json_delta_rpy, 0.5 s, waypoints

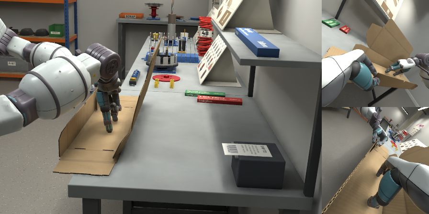R 661 2 762, 13 0 -99, 4 100 0, 55, tips 19 5 153, 20 106 154, 9 54 91. L 577 224 787, -2 -95 -31, -100 2 0, 0, tips 22 -44 151, 26 -66 152, 9 -55 79. Base. Camera 869 -1322 1221, -4 96 -29, 100 5 4

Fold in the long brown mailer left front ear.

{"right": {"position": {"x": -0.6, "y": -0.9, "z": -16.8}, "rotation": {"roll": -0.2, "pitch": 0.7, "yaw": 0.3}, "grip": 0.43, "thumb": {"thumb_x": 2.4, "thumb_y": 3.7, "thumb_z": 1.1}, "index": {"index_x": 1.8, "index_y": 0.9, "index_z": 1.0}, "middle": {"middle_x": 0.0, "middle_y": 0.0, "middle_z": 0.1}}, "left": {"position": {"x": 47.4, "y": 75.2, "z": -0.7}, "grip": 0.03, "thumb": {"thumb_x": -0.8, "thumb_y": 5.9, "thumb_z": 0.7}, "index": {"index_x": -2.0, "index_y": -10.0, "index_z": 1.8}, "middle": {"middle_x": 0.0, "middle_y": 0.0, "middle_z": 3.5}}}
